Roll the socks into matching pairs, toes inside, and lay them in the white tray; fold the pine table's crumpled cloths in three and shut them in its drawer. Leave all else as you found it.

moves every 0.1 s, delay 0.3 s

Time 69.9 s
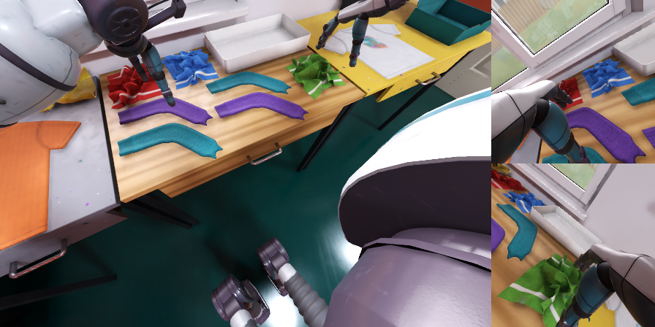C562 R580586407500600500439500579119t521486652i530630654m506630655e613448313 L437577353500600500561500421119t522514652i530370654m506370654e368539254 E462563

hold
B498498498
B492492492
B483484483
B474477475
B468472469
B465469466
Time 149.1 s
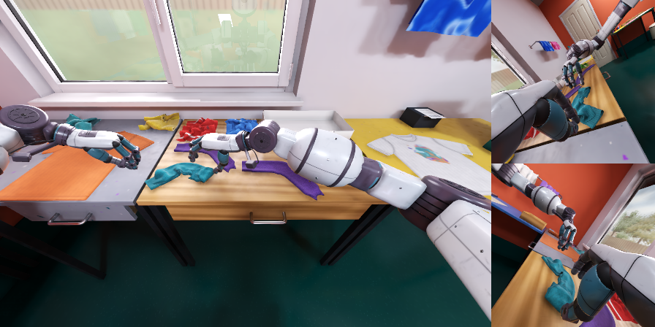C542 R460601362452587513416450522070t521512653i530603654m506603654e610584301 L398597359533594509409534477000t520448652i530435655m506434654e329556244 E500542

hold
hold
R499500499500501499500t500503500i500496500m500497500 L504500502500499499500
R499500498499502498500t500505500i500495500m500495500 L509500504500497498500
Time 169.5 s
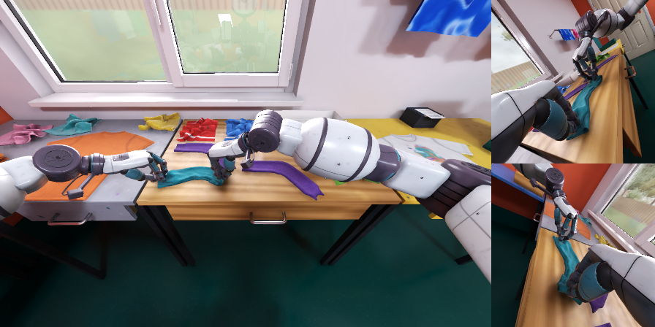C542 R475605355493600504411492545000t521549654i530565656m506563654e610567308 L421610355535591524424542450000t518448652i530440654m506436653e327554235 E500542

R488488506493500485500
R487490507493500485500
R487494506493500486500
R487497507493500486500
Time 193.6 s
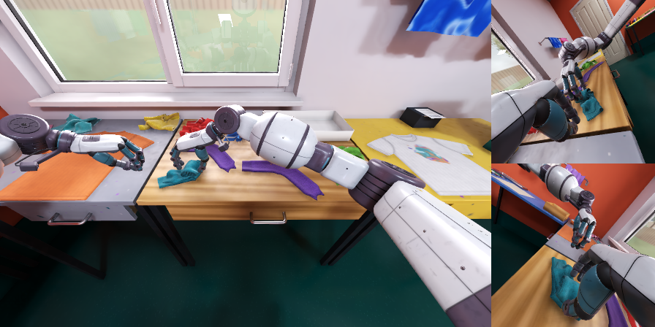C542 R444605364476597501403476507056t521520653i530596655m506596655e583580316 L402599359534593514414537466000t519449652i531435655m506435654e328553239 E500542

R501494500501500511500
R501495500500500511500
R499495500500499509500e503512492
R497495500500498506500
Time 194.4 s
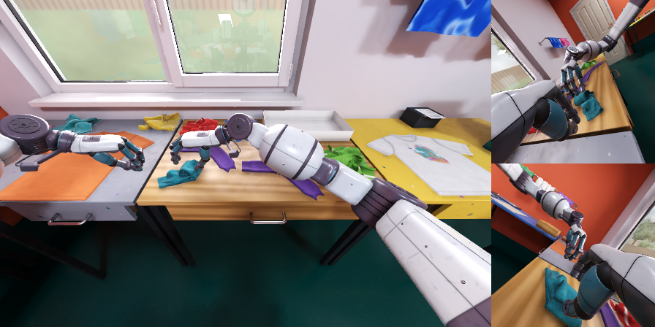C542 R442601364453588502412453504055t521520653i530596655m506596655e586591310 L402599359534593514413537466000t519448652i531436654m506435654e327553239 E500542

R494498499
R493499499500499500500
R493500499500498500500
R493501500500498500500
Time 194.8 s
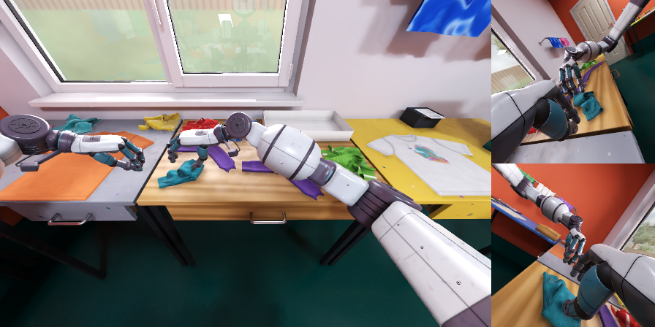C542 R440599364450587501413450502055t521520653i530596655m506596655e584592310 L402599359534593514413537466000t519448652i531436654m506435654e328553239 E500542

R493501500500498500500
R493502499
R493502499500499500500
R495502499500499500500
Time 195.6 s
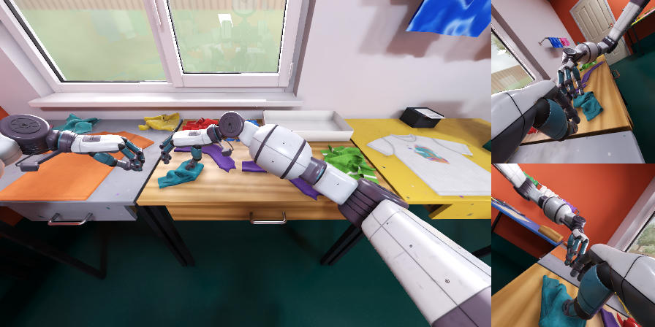C542 R435600364450587498413450498055t521520653i530596655m506596655e579593312 L402599359534593514413537466000t519448652i531436654m506435654e328553239 E500542

hold
hold
Lt502498500
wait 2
R501499501500501498500t500502500i500499500m500499500
R501498502500503495500i500498500 Li499503499
R502496503500504492500
R502497504500505489500e503473512
R503500505500505486500e500468515
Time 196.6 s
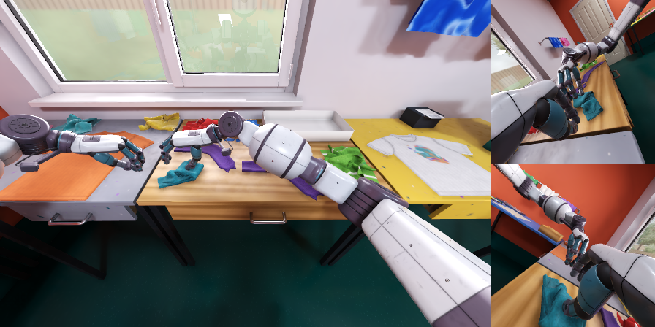C542 R435600364453588499412453500053t521521653i530595655m506595655e579591312 L402599359534593514414537466000t519448652i531435654m506435654e328553239 E500542

R503502504499505484500 Li500502499
R502505504499505484500
R502507504499505485500
R501509503499503487500 Lt501499499
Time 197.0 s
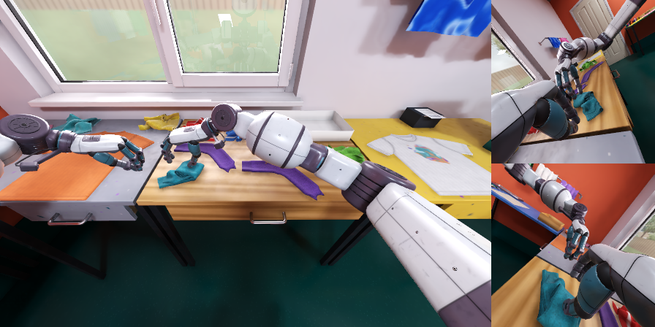C542 R437600366471596501405471507052t521522653i530594655m506595655e579578318 L402599359534593514413537466000t519448653i531435654m506435654e327553239 E500542

R499509501499502489500
R498509500499501491500
R499510501499501492500
R498510500499501494500 Lt501498500
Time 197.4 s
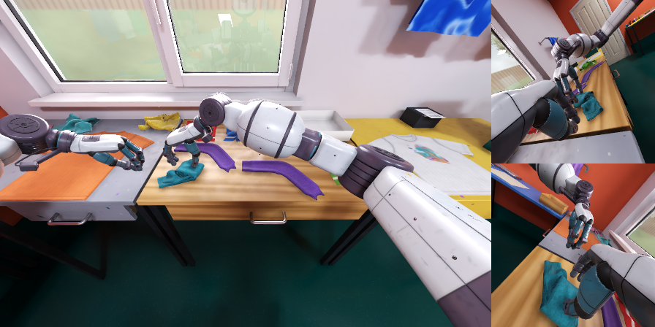C542 R438603367489599501401489512052t521522653i530594655m506595655e573570322 L402599359534593514413537466000t519448652i531435654m506435654e327553239 E500542

R498509500500500496500
R499507501500500497500
R500505500
R500503499
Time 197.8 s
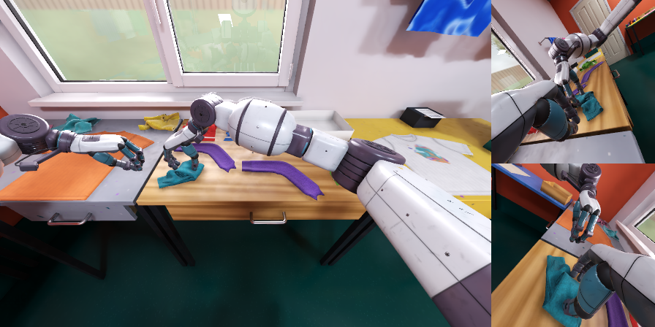C542 R438607367499600500401499513052t521522653i530594655m506595655e569568323 L402599359534593514413537466000t519448652i531435654m506435654e328553239 E500542

R500502500
hold
hold
hold
R503498500501500508500i500499500m500498500e515508495
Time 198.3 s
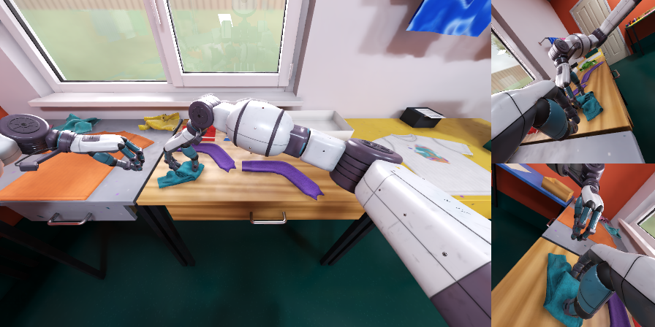C542 R438609367500600500401500513052t521522653i530594655m506595655e569568324 L402599359534593514413537466000t519448652i531435654m506435654e327553239 E500542

R506495499502500515500t500504500i500495500m500495500
R509496500502500516500m500494500
R507497500502500512500t500504500i500495500m500494500
R504499500501500508500t500504500i500495500m500494500
R502500500i500495500m500494500 Li500502500
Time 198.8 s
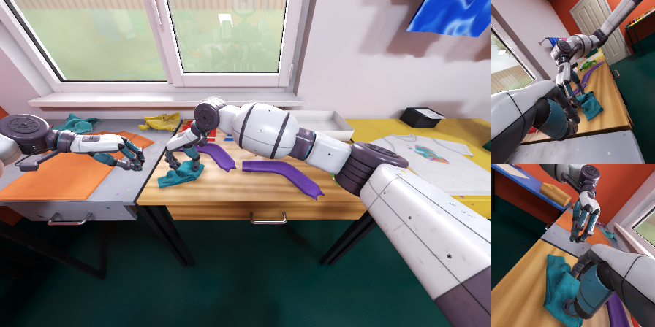C542 R439607367488599501402487513047t521524653i530591655m506591655e576574320 L402599359534593514414537466000t519448652i531435654m506435654e328553239 E500542

R502501499500500502500t500503500i500495500m500494500
R502501499500500502500t500504500i500495500m500494500
Rt500504500i500495500m500494500
R501501500500500501500t500504500i500495500m500494500
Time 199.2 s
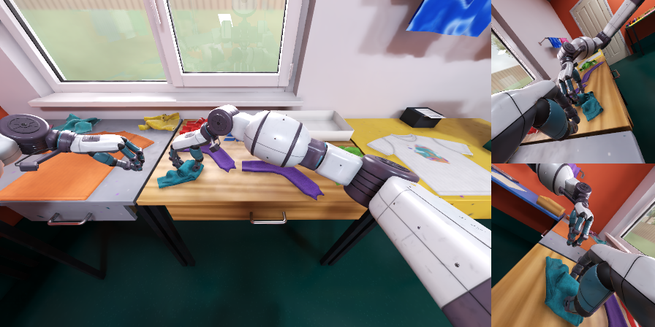C542 R440607367478598503403478513036t522528653i530585655m506584655e580578318 L402599359534593514414537466000t519448652i531435655m506435654e328553239 E500542

R501501500t500504500i500495500m500494500
R501502500t500505500i500495500m500494500
R501502500t500505500i500495500m500494500
R501502500500500499500t500505500i500494500m500494500
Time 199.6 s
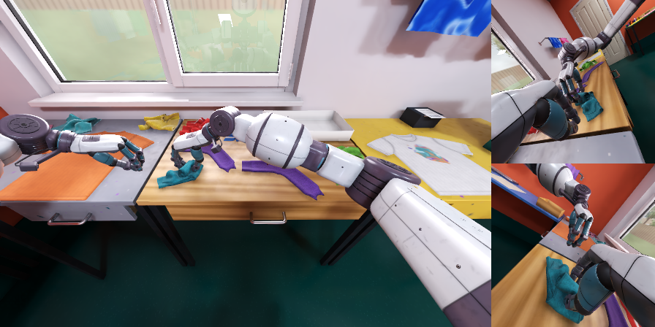C542 R441607367477597503404476513026t521532653i529579655m506576655e581579317 L402599359534593514414537466000t519448652i531435655m506435654e327553239 E500542

R501501500500500498500t500505500i500494500m500494500
R501501500500500498500t500505500i500494500m500494499 L500500500i499502499
R501502500499500498500t500505500i500493500m500493499
R500502500499500498500t500506499i500493499m500494499
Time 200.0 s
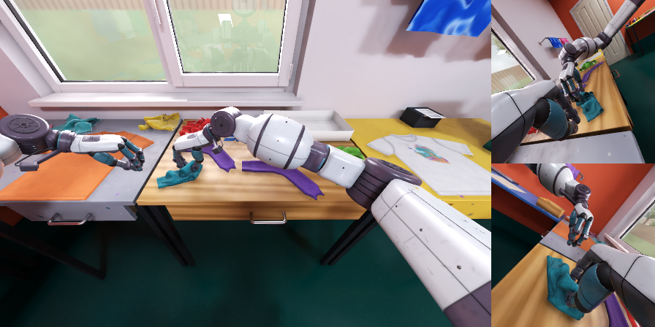C542 R441607367478597503403477513014t522537653i529573655m506569655e581578318 L402599359534593514413537466000t519448652i531435655m506435654e327553239 E500542

R500502500500500497500t500507500i500491499
R500503500500500497500t501510498i500492497m500496498
Rt502524492i499483493m501491495
Rt504538485i499474489m501486493
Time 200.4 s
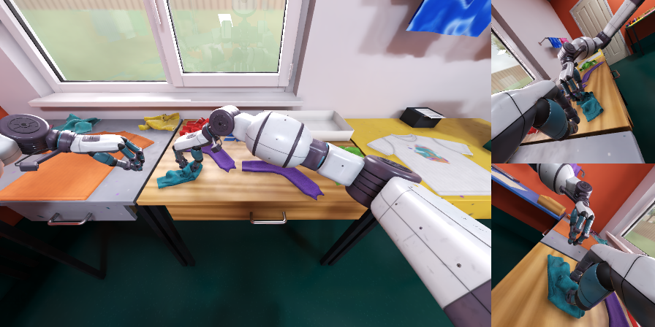C542 R442608367481598502403480513007t521539654i530568656m506564656e580577318 L402599359534593514413537466000t519448652i531435655m506435654e327553239 E500542

Rt505541482i499471487m502484492
Rm502485492
Rt505542482
Rm502485492 Lt501499499
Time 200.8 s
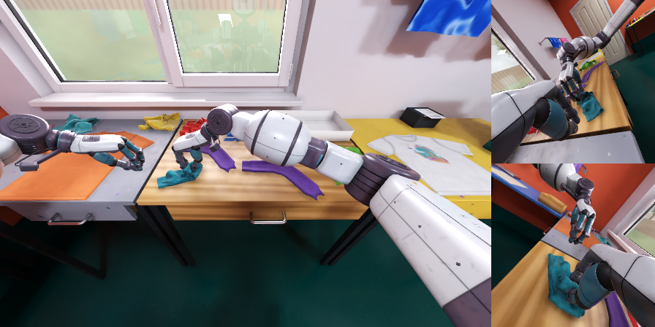C542 R442608367483598502402483513004t521540654i528566656m504563655e580576319 L402599359534593514413537466000t519448652i530435655m506435654e327553239 E500542

Ri499472486
Rt505542482
Ri499472487
Lt501498500
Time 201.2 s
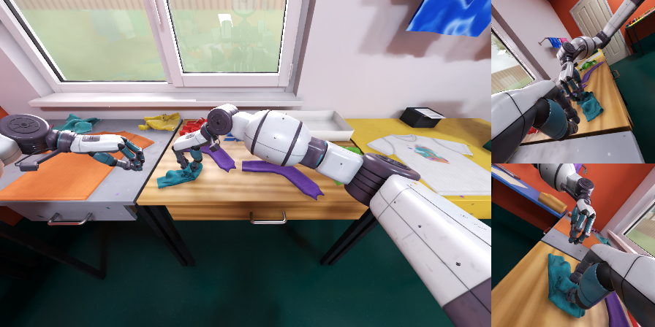C542 R442608367483598502402483513003t521540654i529565655m506563655e580576319 L402599359534593514414537466000t519448652i530435655m506435654e328553239 E500542

hold
hold
R501499499500499500500 L502501500
R502497499500498501500 L504502499500499499500
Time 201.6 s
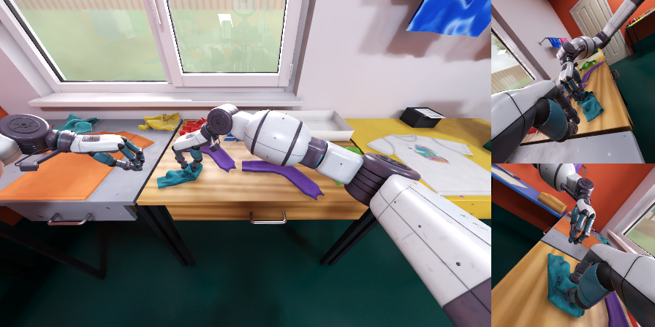C542 R442608367483598502402483513003t522540654i530564655m511563656e580576319 L402599359534593514414537466000t519449652i530436654m506435654e328553239 E500542

R504494499500497502500 L507503498500498499500
R506493499500496503500 L509504497501497499500
R507493498500494504500 L512504496501497498500
R508497497500493504500m496485492 L513505495501497498500
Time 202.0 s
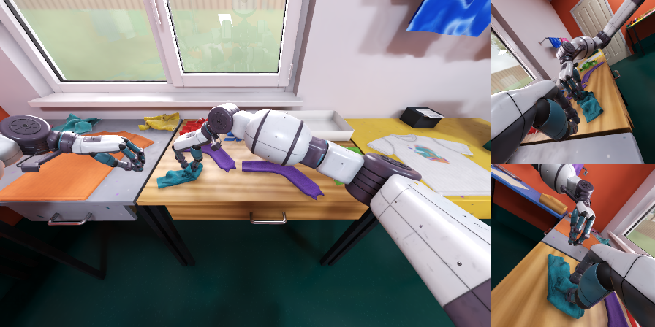C542 R443606366481598502402481511003t522540654i530564655m511563656e581576318 L403599358535593514414538465000t519449652i530436655m506435654e327553238 E500542

R508500497500493504500 L513505496501497499500
R508500497500494504500e507504496 L513504496500497499500
R509499496500494503500 L513504496500498499500
R510499495500493503500 L513504495501498499500
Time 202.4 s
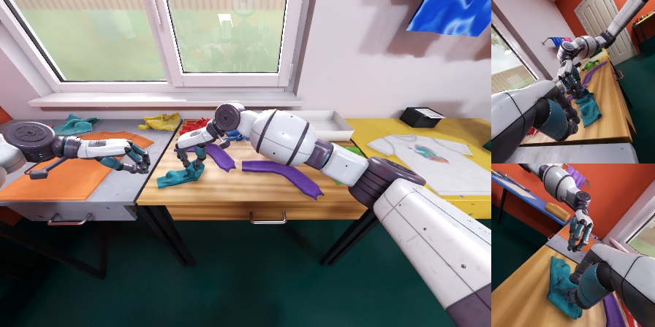C542 R446605365476597500403476502003t523540654i529564655m512563656e583579316 L409601356536592517417540462000t519449652i530436655m506435654e327553236 E500542

R510501495500493503500 L512504496501498499500
R509501496499494503500 L511503497
R507500496499495502500 L509503498500499499500
R505500497500496501500 L506502498i500501500
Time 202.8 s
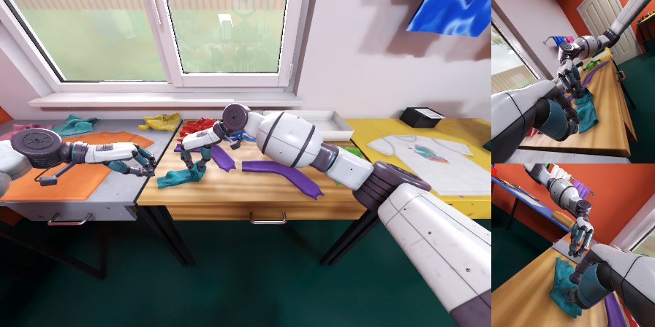C542 R449605363471596498405471493003t523540654i529564655m511563656e586581315 L414603355537591519419541459000t519449652i530436655m506435654e326552235 E500542

L503501499
hold
R500501500 Li500502499
hold
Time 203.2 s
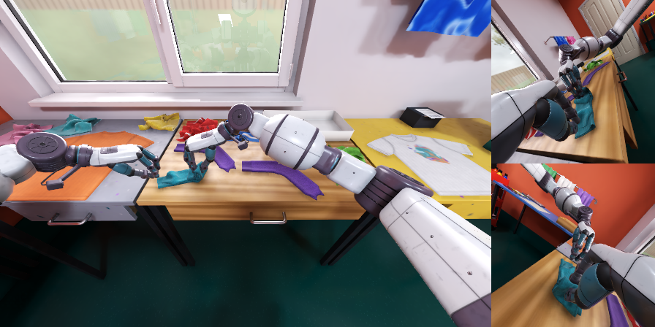C542 R452604362469595496406469488003t523540654i529564655m511563656e587583313 L417604354537591519419542459000t519448652i531435655m506435654e327553235 E500542

hold
hold
L501502499
L503504499
L506507499500501500500
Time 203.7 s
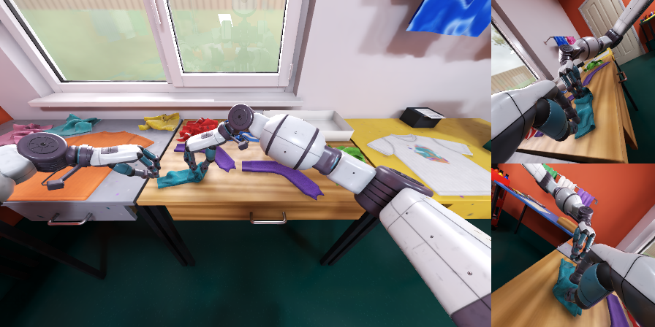C542 R452605362469595496406469488003t523540654i529564655m511563656e587583313 L417604354537591519419542459000t519448652i531436655m506435654e327553235 E500542

L508509500500502500500
L508511500500502500500
L508510500
L507508499500501500500
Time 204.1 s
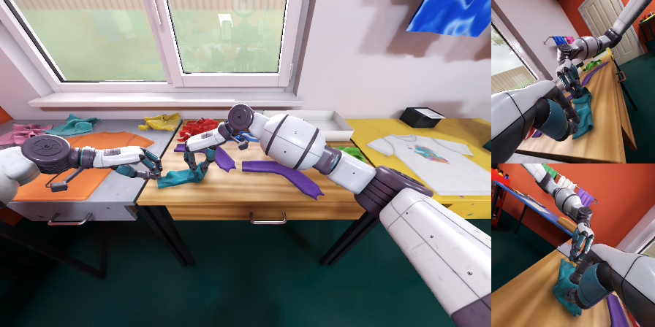C542 R452605362470595496406469488003t523540654i529564655m511563656e587583313 L419606354538591519419542460000t519448652i531436655m506435654e327554236 E500542

L505505499e501500504
L502503500500501500500t502494498i499508498m500502499
Lt503490497i499511497m500503498
Li499511496
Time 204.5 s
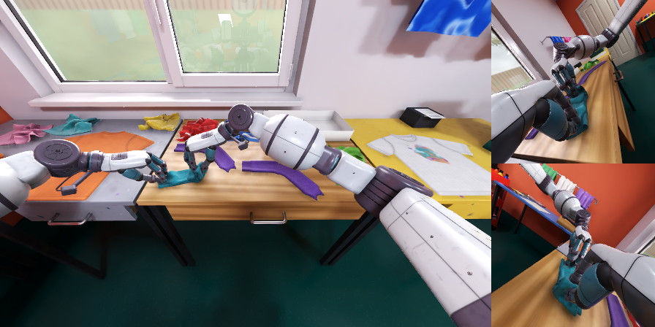C542 R452605362470595496406469488003t523540654i529564655m511563656e587583313 L422610353538591518418542461000t519448652i531435655m506435654e328556237 E500542

hold
Li498510496
R501500500
R502500501500499499500
R504501501500498498500 Lt504490497
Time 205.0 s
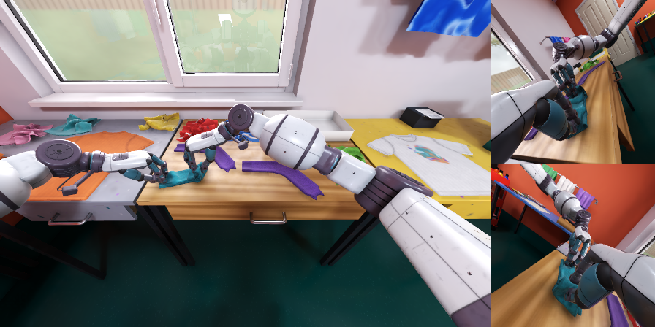C542 R452605362469595496406469488003t523540654i529564655m511563656e587583314 L422610353538591518418542461000t519447652i531437655m506435654e328556238 E500542

R504501502500498497500
R505501502500498497500
R505500502500498497500
R505500501500498497500
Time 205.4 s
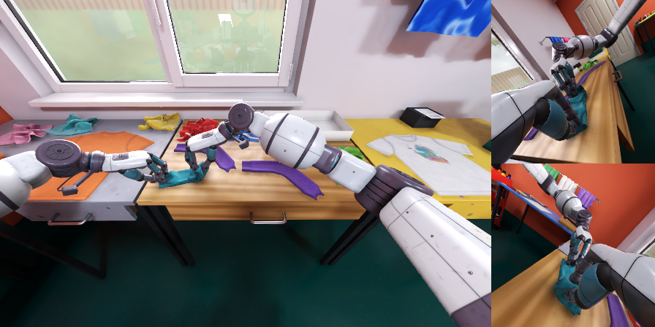C542 R453605362472596496405472486003t523540654i529564655m511563656e587582314 L422610353538591518418542461000t519447652i530437655m506435654e328556238 E500542

R505500501501498497500
R505501501501498497500
R505501502
R504501502500499498500
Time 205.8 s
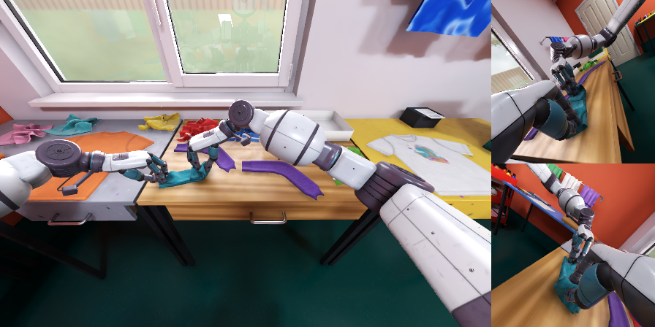C542 R455605363476597495405475484003t523540654i529564655m511563656e587580315 L422610353538591518418542461000t519447652i530437655m506435654e328556238 E500542

R504501501500498498500
hold
R501500501500500499500
R500500501
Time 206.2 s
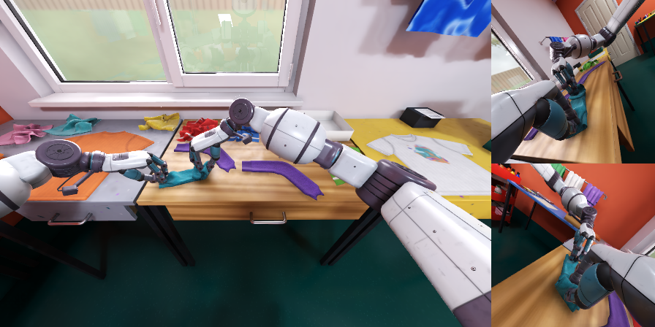C542 R458605363479598496404479481003t523540654i529564655m511563656e587579315 L422610353538591518418542461000t519447652i530437655m506435654e328556238 E500542

hold
hold
hold
hold
hold
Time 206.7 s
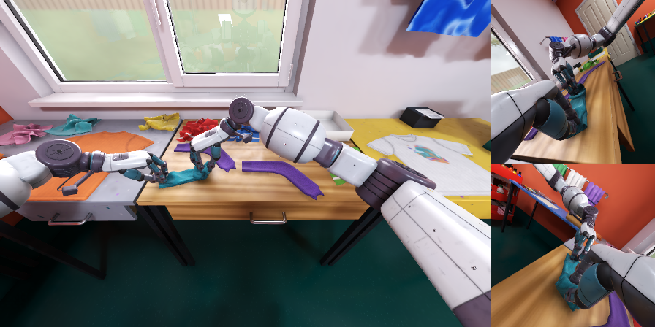C542 R458605363480598496404479481003t523540654i529564655m511563656e587578316 L422610353538591518418542461000t519447652i530437655m506435654e328556238 E500542

R499499500501499497500
R497497499501499494500
R494494499502499490500 L499501500
R493494499503499487500e485472514 L499500500
R492492498503499486500 L498499500
R491492498503499487500 L496497501
R491492497503499488500 L492494502500500501500
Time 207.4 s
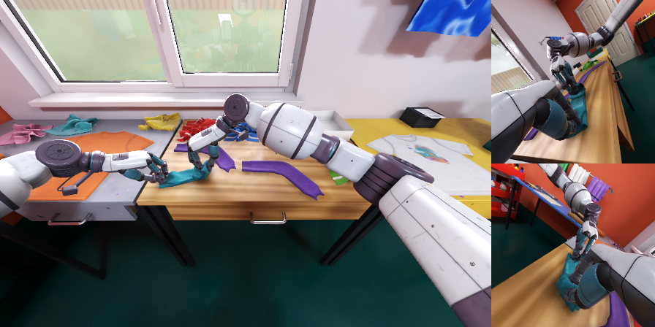C542 R457604363490599498403490480003t523539654i529564655m511562656e582571320 L422610353538591518418542461000t518447652i530437655m506435654e328556238 E500542

R490492497503499488500 L490491503500501501500
R491493497502499489500 L488489503499502502500
R490494498502499490500 L486489503
R491496498502499491500 L485490504499502501500
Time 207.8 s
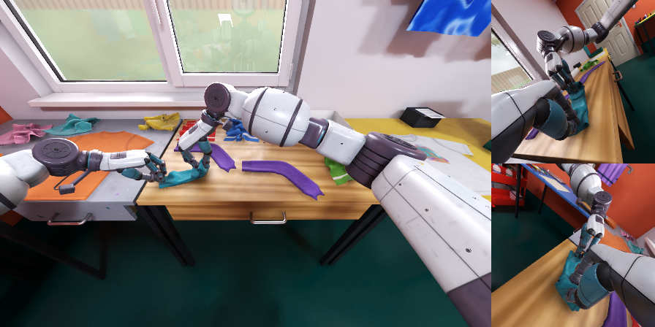C542 R455601362507600501403507479003t523539654i529563655m511562655e576563323 L420608354538591518418542461000t518447652i530437655m506435654e327555237 E500542

R491497497502499492500 L485491504499502501500
R492497497502499492500 L486492504500502501500t504494499i500504498m500502500
R492499498502499492500 L486493504500502501500t503500500i500500499m500500501
R492498498502499493500 L486494503499503501500
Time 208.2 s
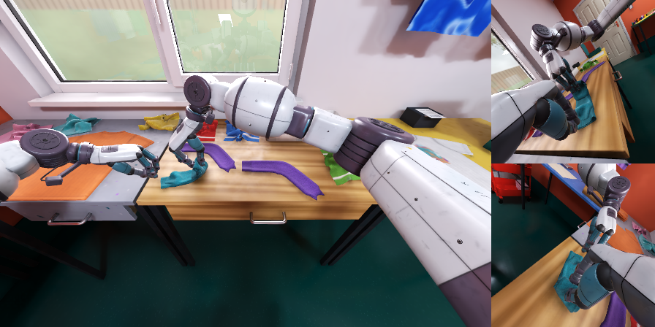C542 R451598361523597505405523478003t523539654i529563655m511562655e565554327 L414604355536592516416539464000t518447652i530437655m506435654e327554238 E500542

R492499498502499493500e484486502 L486495503499503501500t502501500i501500500
R492499497502499494500 L486495503500503501500t502499500i500501500m500501499
R492499498502500494500 L485495503500503501500
R493501498501500495500 L486497503500503500500t502499499i500502499
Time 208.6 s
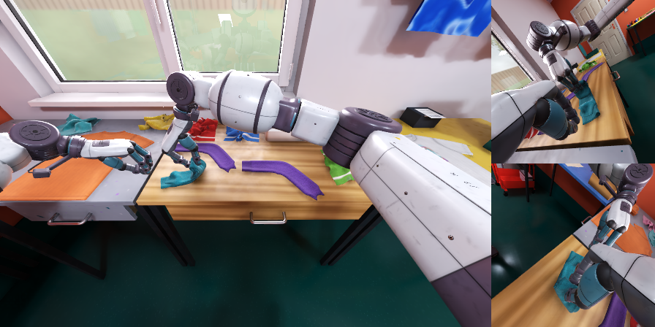C542 R448598361533594507409534477003t523539654i529563655m511562655e558549328 L408601357535592514414538467000t519448652i530435655m506435655e328554239 E500542

R495500499501500495500 L488498503500503500500
R496500499501499497500 L491499503500503500500
R497499499501499498500 L493498502
R499500499 L496499501499501501500
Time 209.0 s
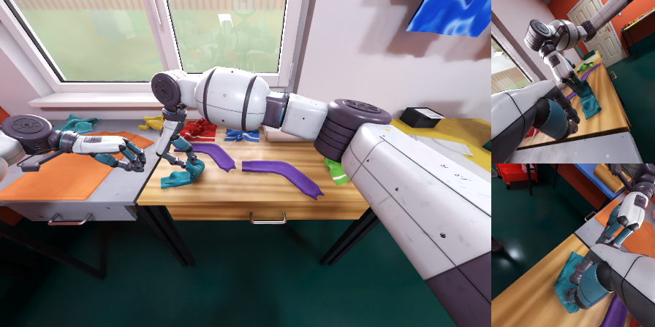C542 R446598360540591509412541478003t523539654i529563655m511562655e552546329 L402599358536593513412538470000t519448652i531435655m506435654e328555240 E500542

hold
hold
hold
R498500499500500498500
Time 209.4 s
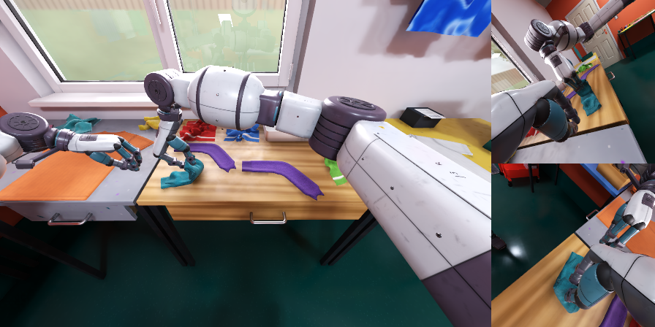C542 R445597360543590511413544478003t523539655i529563655m511562655e550545329 L399599359535593511411537472000t519448652i531436654m506435654e329556241 E500542

R495501499501500497500
R492502498501500497500
R490503497501500497500
R490504497501499497500 Li500501500
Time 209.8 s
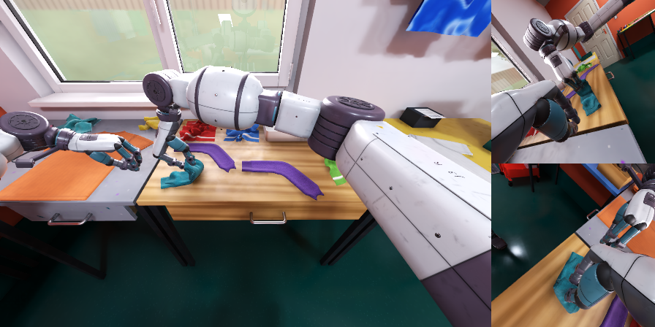C542 R444598360544589511414546478003t523539655i529563655m511562655e548545329 L399599359535593511411537472000t519448652i531436654m506435654e328555241 E500542

R490504497501499497500
R491505497
R491506497500499500500
R492507498499499502500
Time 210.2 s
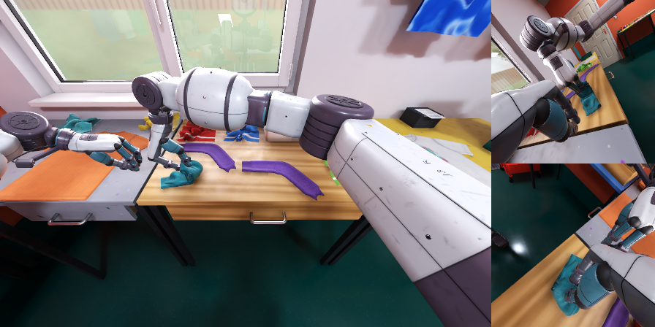C542 R440599358548587512416550478003t523539655i529563655m511561655e542544329 L399599359535593511411537472000t519448652i531436655m506435654e328555241 E500542

R494508498499499505500
R496509499498499508500e511511500
R497509500497499511500
R499507500497499513500
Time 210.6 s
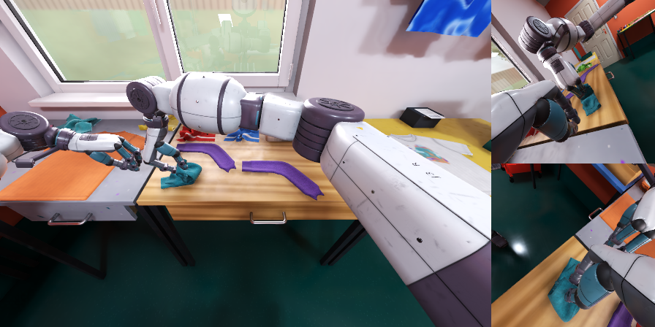C542 R437602357545588512415547476003t523539655i529563655m511561655e541547329 L399599359535593511411537472000t519448652i531436655m506435654e329555241 E500542

R501506500496499513500
R502504501496500512500
R503504501496500512500
R503503501497500512500
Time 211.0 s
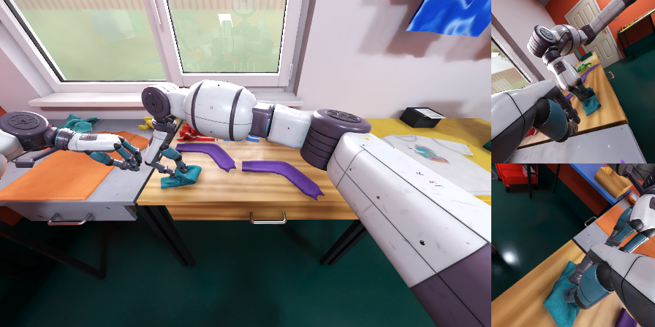C542 R435605357530595509409531473003t523539654i529563655m511562655e548554328 L399599359535593511411537472000t519448652i531436655m506435654e328555241 E500542

R503502501497500511500
R502501501497500509500
R501502501498500507500
R500501500
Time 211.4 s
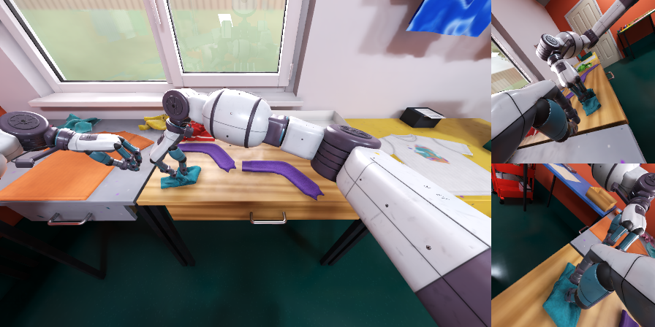C542 R435606357513599504405514472003t523539654i529563655m511562655e557562326 L399599359535593511411537472000t519448652i531436655m506435654e328555241 E500542

hold
hold
hold
hold
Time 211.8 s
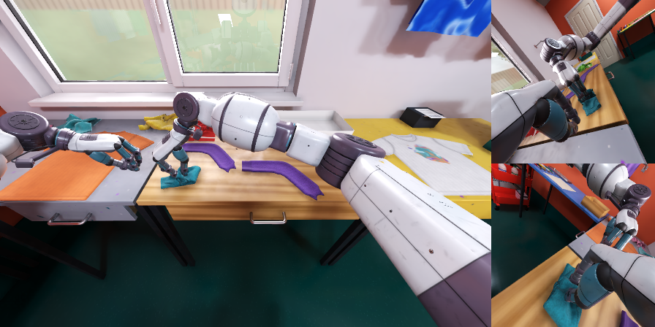C542 R435607357507600502404508472003t523539654i529563655m511562655e559566326 L399599359535593511411537472000t519448652i531436655m506435654e328555241 E500542

hold
R500501500499500500500
hold
hold
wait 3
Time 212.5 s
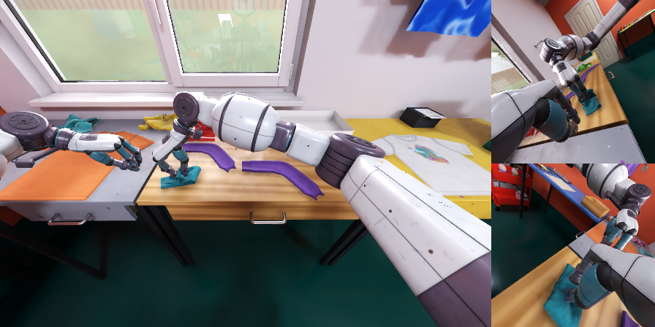C542 R435607357507600502404508472003t523539654i529563655m511562655e559566326 L399599359535593511411537472000t519448652i531436655m506435654e328555241 E500542

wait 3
Lt502498500
Li499502499
R500499500501500499500e498494502
R500498500501500497500e497489503
R500496500502500495500e494488503
R501495500502500493500e491487503 Li500501500
R502496500502500494500e493489503
R503498501501500496500e497492502 Le499497500
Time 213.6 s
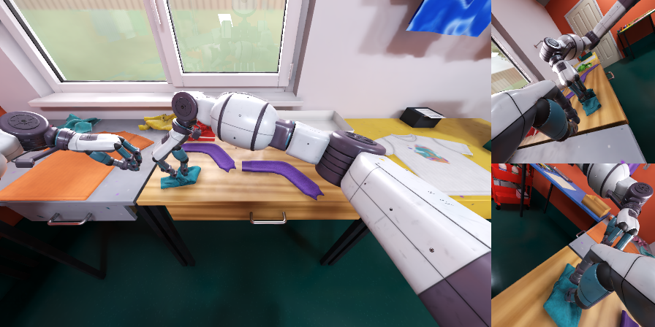C542 R436606357510599503405511472003t523539654i529563655m511562655e558562326 L399599359535593511411537472000t519448652i530436655m506435654e328555241 E500542

R506500502500500497500 Li500502499
R507500502500500498500
R507500502
R507500502501500499500 Lt501499500
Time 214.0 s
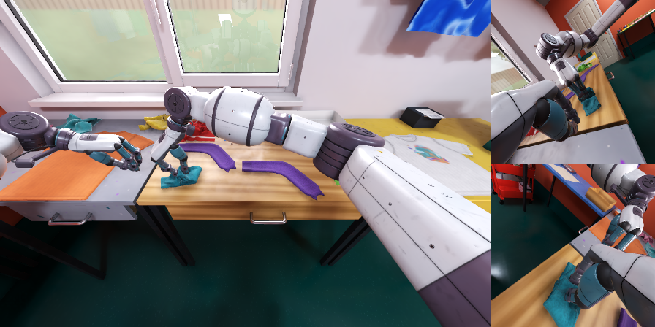C542 R437605357518598505406519473003t523539654i529563655m511562655e556559327 L399599359535593511411537472000t519448652i531435655m506435654e328554241 E500542

R505501502500500500500
R503502501
R503504501499500504500
R503505501498500506500
